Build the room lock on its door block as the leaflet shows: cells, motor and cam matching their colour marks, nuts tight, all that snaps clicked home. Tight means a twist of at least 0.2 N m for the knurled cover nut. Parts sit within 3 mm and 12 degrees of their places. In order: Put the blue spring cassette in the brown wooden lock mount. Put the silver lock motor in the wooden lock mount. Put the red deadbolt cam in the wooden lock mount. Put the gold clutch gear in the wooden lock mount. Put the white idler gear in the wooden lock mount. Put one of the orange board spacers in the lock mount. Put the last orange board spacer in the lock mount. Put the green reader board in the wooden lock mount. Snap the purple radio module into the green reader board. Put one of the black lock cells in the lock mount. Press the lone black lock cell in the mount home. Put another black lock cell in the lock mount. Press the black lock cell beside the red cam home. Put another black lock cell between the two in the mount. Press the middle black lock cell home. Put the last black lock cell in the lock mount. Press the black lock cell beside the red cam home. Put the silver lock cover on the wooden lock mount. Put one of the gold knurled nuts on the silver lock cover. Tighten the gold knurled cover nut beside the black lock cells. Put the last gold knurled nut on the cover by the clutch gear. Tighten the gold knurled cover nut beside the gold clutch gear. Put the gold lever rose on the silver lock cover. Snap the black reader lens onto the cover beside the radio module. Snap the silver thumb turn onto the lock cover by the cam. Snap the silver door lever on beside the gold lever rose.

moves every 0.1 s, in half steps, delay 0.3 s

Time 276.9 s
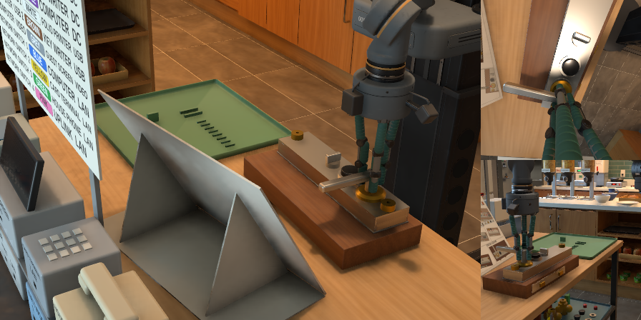C530 R562660518500600500505500600021e575555565

R500524500
R500518500
R500510500
R500502500
R500496500
R500494500
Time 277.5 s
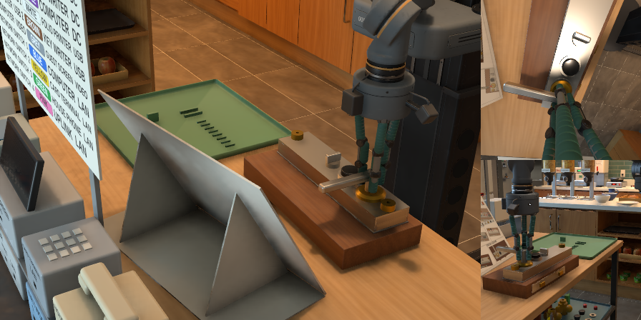C530 R562660518500600500505500600021e575555565

R500492500
hold
hold
R500492500500500500528
hold
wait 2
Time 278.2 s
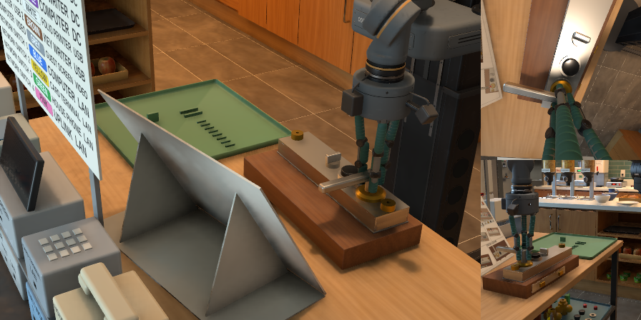C530 R562660518500600500505500600021e575555566

hold
hold
hold
hold
R500492500
